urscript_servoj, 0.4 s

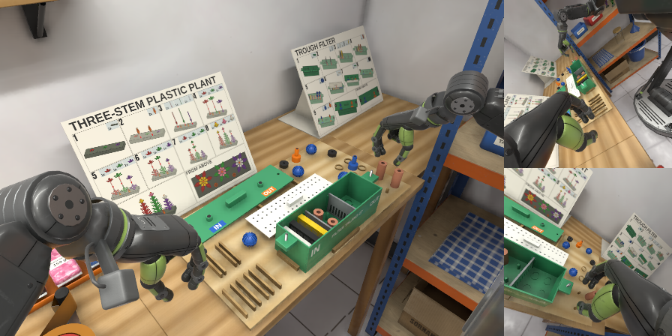R joints -10 62 21 128 52 -82 32, 391 -397 148, 0 0 -100, 99 -14 0, 32, tips 15 23 125, 24 71 125, 6 70 125, -10 40 66, -21 39 59. L joints 86 64 -82 113 116 -68 -44, 388 183 201, -1 0 -100, -1 100 0, 20, tips 15 -30 124, 24 -64 126, 6 -65 126, -10 -40 66, -21 -39 60. Torso joints 458. Base. Camera 110 300 614, 59 -54 -60, -67 -74 0
servoj([-0.1757, 1.0773, 0.3628, 2.2356, 0.9080, -1.4346, 0.5608]) # right
rq_move(169) # right
set_thumb([0.015, 0.023, 0.125]) # right
set_index([0.024, 0.071, 0.125]) # right
set_middle([0.006, 0.070, 0.125]) # right
set_ring([-0.010, 0.040, 0.066]) # right
set_little([-0.021, 0.039, 0.059]) # right
servoj([1.5089, 1.1172, -1.4264, 1.9753, 2.0235, -1.1800, -0.7741]) # left
rq_move(203) # left
set_thumb([0.015, -0.030, 0.124]) # left
set_index([0.024, -0.064, 0.126]) # left
set_middle([0.006, -0.065, 0.126]) # left
set_ring([-0.010, -0.040, 0.066]) # left
set_little([-0.021, -0.039, 0.060]) # left
set_torso([0.458])
set_base([0.000, 0.000, 0.0000])

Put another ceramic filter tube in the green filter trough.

servoj([-0.0866, 1.0667, 0.2481, 2.1274, 0.6041, -1.6632, 1.0472]) # right
set_index([0.024, 0.072, 0.126]) # right
set_ring([-0.010, 0.041, 0.066]) # right
set_little([-0.021, 0.038, 0.059]) # right
servoj([1.5093, 1.1176, -1.4264, 1.9765, 2.0230, -1.1801, -0.7732]) # left
set_thumb([0.015, -0.029, 0.124]) # left
set_index([0.024, -0.063, 0.126]) # left
set_base([0.000, 0.000, -0.0004])
